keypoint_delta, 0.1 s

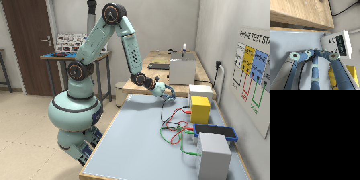R 216 451 982, 81 55 19, 47 -42 -78, 6, tips 0 -12 147, 8 4 146, -10 7 147. Base. Camera 489, -1 38 93, 100 2 0

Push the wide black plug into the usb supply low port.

R500492500502497496497502505t500504498i497499498m504496498 B500500500
